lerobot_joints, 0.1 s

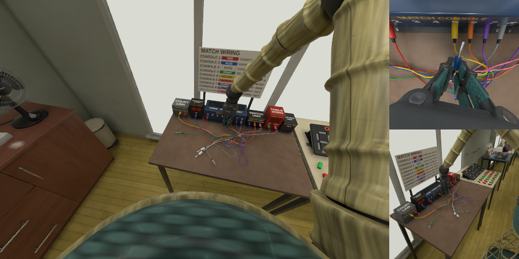R joints 131 7 12 102 -26 -34 51, 750 -172 91, -2 -1 -100, -43 -90 2, 12. Torso joints 630. Base. Camera 129 4 697, 67 4 -74, 6 -100 0
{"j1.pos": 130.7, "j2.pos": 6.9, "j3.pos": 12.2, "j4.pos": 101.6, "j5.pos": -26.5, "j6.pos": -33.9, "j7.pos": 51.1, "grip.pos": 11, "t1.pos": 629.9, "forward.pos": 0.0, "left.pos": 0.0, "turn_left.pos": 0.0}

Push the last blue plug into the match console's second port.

{"j1.pos": 129.0, "j2.pos": 4.2, "j3.pos": 16.5, "j4.pos": 99.2, "j5.pos": -27.9, "j6.pos": -35.0, "j7.pos": 46.1, "grip.pos": 0, "t1.pos": 630.0, "forward.pos": 0.0, "left.pos": 0.0, "turn_left.pos": 0.0}
